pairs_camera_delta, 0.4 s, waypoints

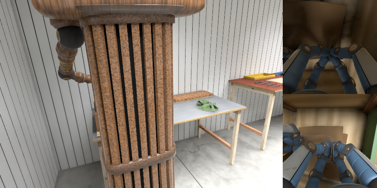R -246 193 1449, 32 73 61, -34 69 -64, 4, tips 0 -10 179, 12 5 181, 1 13 183, -9 -2 183. L -280 166 1552, 7 95 29, -88 -8 47, 9, tips 0 14 174, 13 0 173, 1 -14 174, -9 3 172. Base. Camera 683, -7 -95 -30

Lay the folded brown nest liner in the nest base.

R: position x=+11 y=+9 z=+5 rotation rx=+0.2 ry=+1.4 rz=-2.9 grip=-4 thumb thumb_x=+0 thumb_y=+33 thumb_z=-24 index index_x=-49 index_y=-5 index_z=-43 middle middle_x=-1 middle_y=-52 middle_z=-45 ring ring_x=+52 ring_y=+2 ring_z=-45 | L: position x=+10 y=+9 z=+6 rotation rx=+0.3 ry=-0.5 rz=-0.1 grip=-9 thumb thumb_x=+0 thumb_y=-20 thumb_z=-14 index index_x=-30 index_y=+0 index_z=-22 middle middle_x=-1 middle_y=+33 middle_z=-24 ring ring_x=+27 ring_y=-3 ring_z=-22 | base forward=+0 left=+0 turn_left=+0.0
